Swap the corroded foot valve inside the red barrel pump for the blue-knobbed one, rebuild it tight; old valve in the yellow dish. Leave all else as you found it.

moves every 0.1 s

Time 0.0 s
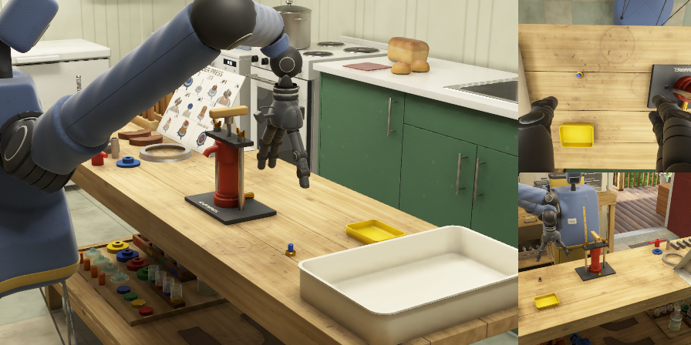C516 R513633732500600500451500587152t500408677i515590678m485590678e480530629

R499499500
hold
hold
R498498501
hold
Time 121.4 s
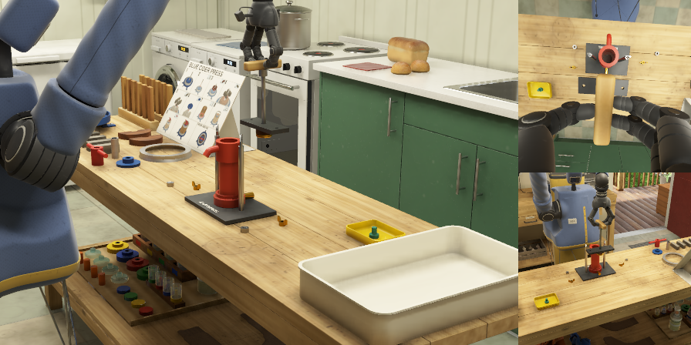C516 R497581803501600500447500585020t500477658i515519660m485519660e454493697

R459477482e484489476
R460484482e488492475
R465492484e493495478
R472498488e499499483
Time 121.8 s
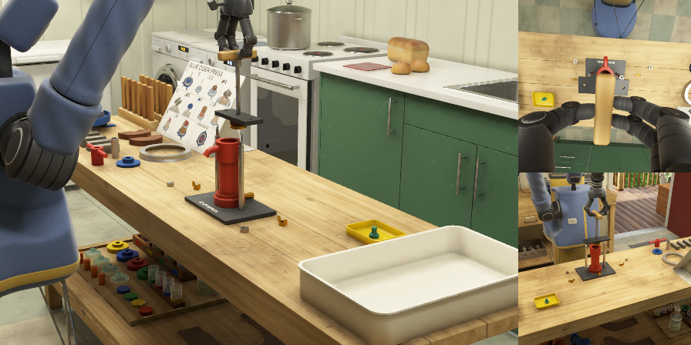C516 R480574795501600500447500585020t500477658i515519660m485519660e448489686

R483504494e504503490
R492507498500500501500e507505495
R497505500e506504498
Re503502500
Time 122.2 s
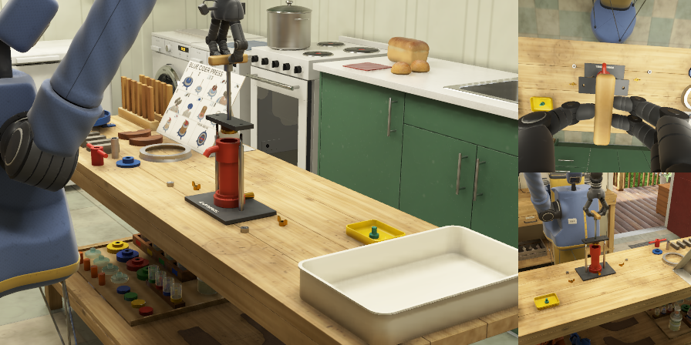C516 R476577793500600500447500585020t500477658i515519660m485519660e450490682

hold
hold
hold
hold
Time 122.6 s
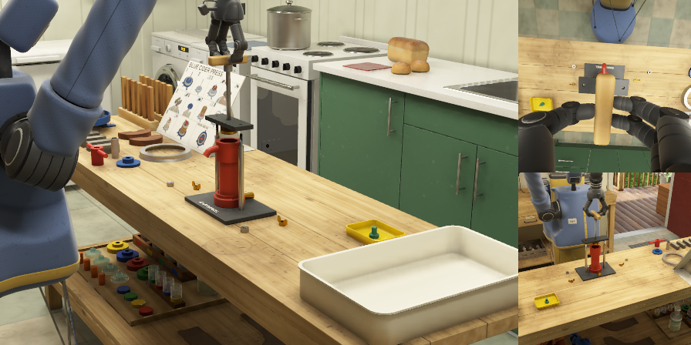C516 R476577793500600500447500585020t500477658i515519660m485519660e450490682

hold
Rt500515492i500486492m500486492
hold
hold
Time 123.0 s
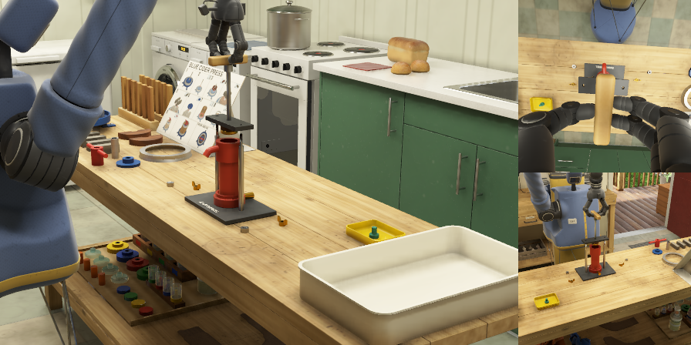C516 R476577793500600500447500585020t500477658i515519660m485519660e450490682

hold
hold
hold
hold
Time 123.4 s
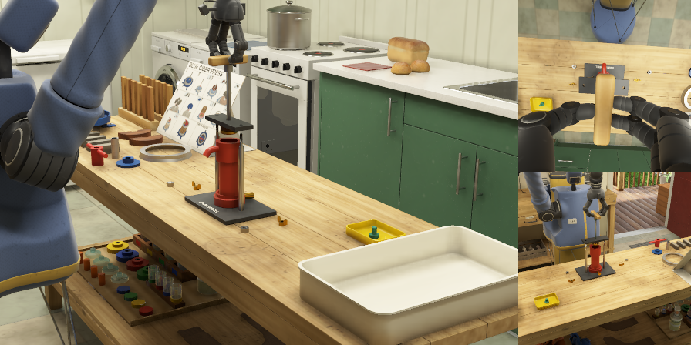C516 R476577793500600500447500585020t500477658i515519660m485519660e450490682

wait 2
R498497501
R498500501
R499503501
R499504500
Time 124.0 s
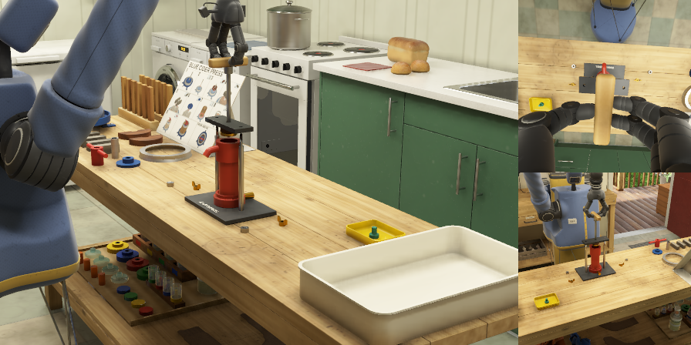C516 R476579793500600500447500585020t500477658i515519660m485519660e451491682

R498504500
R498504501
R498503501
hold
